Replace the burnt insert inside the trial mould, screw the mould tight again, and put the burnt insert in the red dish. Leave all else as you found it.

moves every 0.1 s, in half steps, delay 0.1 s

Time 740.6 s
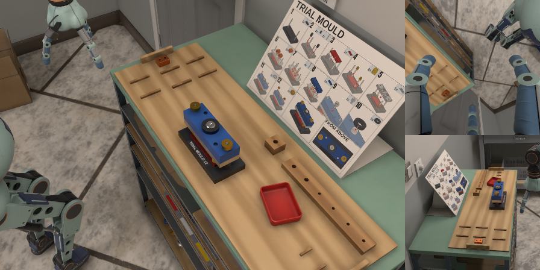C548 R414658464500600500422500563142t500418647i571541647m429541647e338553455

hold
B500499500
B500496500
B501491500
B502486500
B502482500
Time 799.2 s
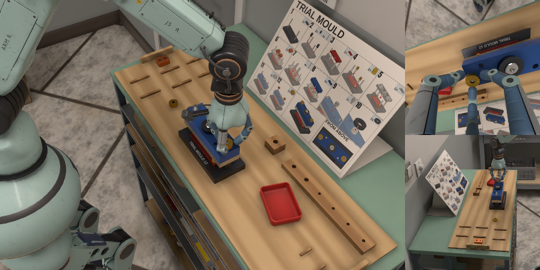C548 R509680403500600500551500586033t500476646i521512647m479512646e436570413

R500500500500618500500
R500500500502618500500
R500500500502618500500
R500500500500620500500
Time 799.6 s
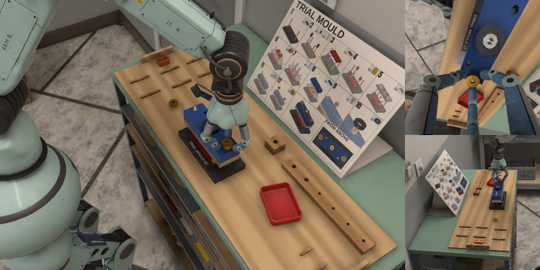C548 R509680403500600500599500514034t500475646i521512647m479513646e436570413

R500500500500618500500
R500500500500616500500
R500500500500616500500
R500500500502618500500
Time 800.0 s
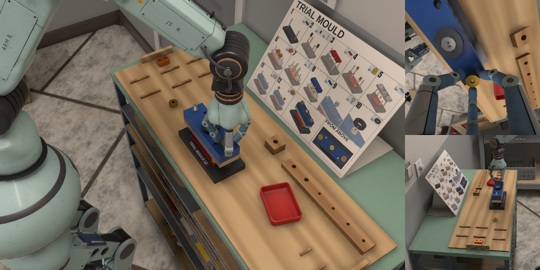C548 R509680403500600500574500432034t500475646i521512647m479513646e436570413

R500500500502620500500
R500500500500620500500
R500500500500618500500
R500500500500616500500
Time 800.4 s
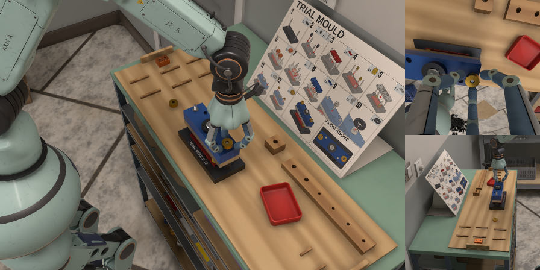C548 R509680403500600500504500400034t500475646i521512647m479513646e436570413

R500500500500616500500
R500500500500618500500
R500500500500618500500
R500500500500618500500
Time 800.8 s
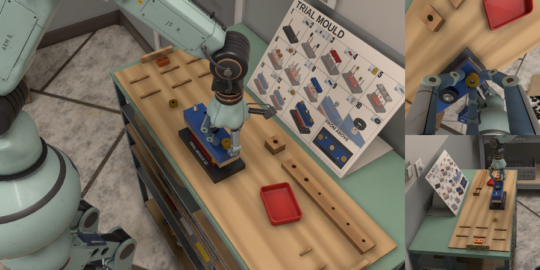C548 R509680403500600500425500433034t500475646i521512647m479513646e436570413

R500500500500610500500t500504500i496497500m503498500
R500500500500570500500
R500500500500526500500t500504500i496498500m503498500
Rt500504500i496498500m504498500
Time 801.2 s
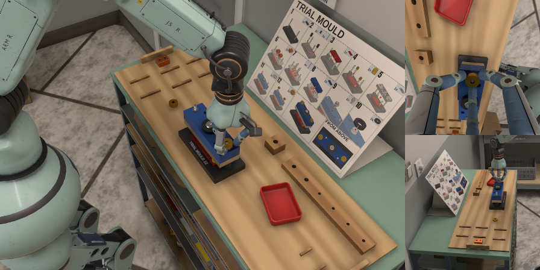C548 R509680403500600500400500493027t500479646i518510647m481511646e436570413

Rt500504500i495498500m504498500
Rt500499500i499499500m500499500
Rt500503498i495497497m504497497
R500500500500492500500t500506497i491495495m509495495
R500500500500450500500t500509497i489494494m511494495
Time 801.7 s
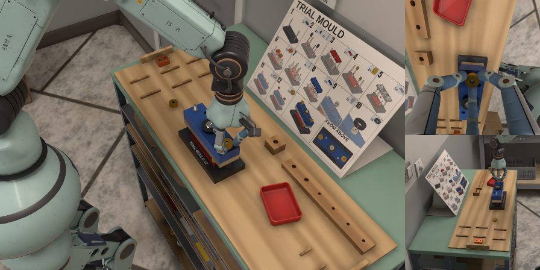C548 R509680403500600500400500490023t500480646i516509647m483510646e436570413

R500500500500406500500t500508497
R500498502500388500500i490493495
R500498502500382500500
R500500500500382500500
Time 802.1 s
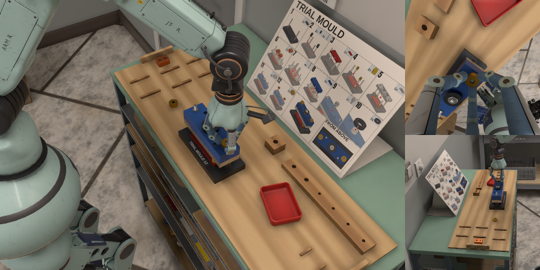C548 R509680403500600500437500423022t500481646i516510646m483510646e436570413

R500500500500382500500
R500498500500382498500
R498500500500382498500
R498500500500382500500
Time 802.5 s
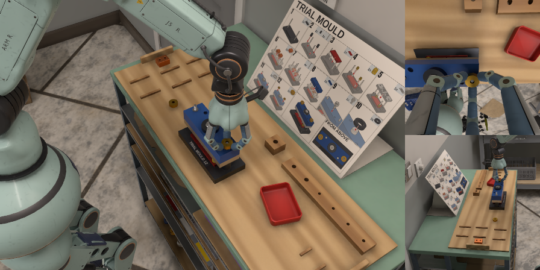C548 R509680403501600500521500402022t500481646i516510646m483510646e436570413

R500498500498382500500
R500500500498382500500i491492495
R498500500500382500500
R498500500500382500500
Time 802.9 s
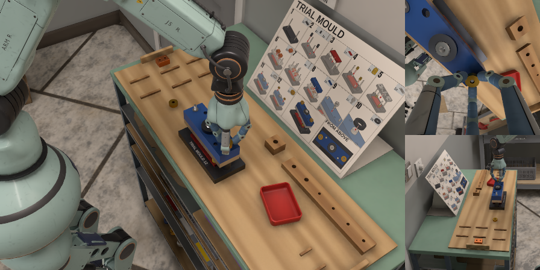C548 R509680403500600500583500445022t500481646i516510646m483510646e436570413

R500500500500380500500
R500498500498380500500
R500498500498382500500
R500500500500384500500
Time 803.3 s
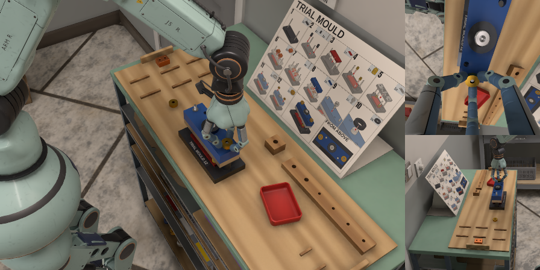C548 R509680403500600500591500540022t500481646i516509646m483510646e436570413

R500500500500380500500
R500500498500382500500
R500500500498380500500
R500500500498382500500
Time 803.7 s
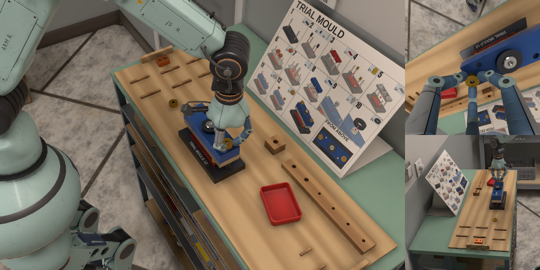C548 R509680403500600500525500597022t500481646i516509646m483510646e436570413

R500500500500380500500
R500500500500380500500
R500500500500382498500
R500498500500382498500
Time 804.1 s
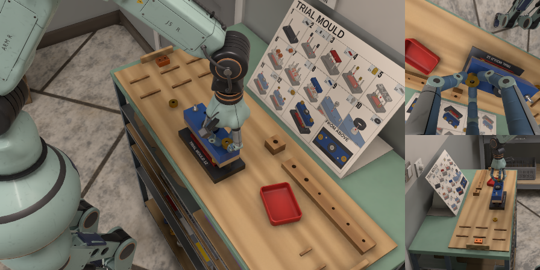C548 R509680403500600500441500580022t500481646i516509646m483510646e436570413

R500498500500388500500t500506498i493494496m507496497
R500500500498432500500t500502499i498498499m502499499
R500500500500486500500t500499500i501501500m499501500
R500500500500546500500t500497500i503502500m497502500
